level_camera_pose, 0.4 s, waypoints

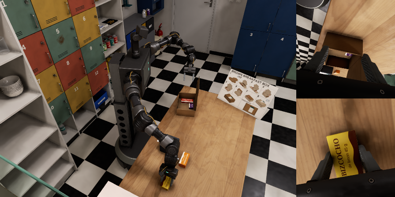R 75 1283 685, -13 96 -24, -89 0 46, 54. L 351 1160 1655, -12 81 -57, 98 0 -19, 70. Base. Camera 1305, -2 64 77, 100 3 0
R519821421487596476411500546054 L588790664488581443598500481070 B500500500

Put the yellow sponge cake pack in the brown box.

R519813421488596476410499543052
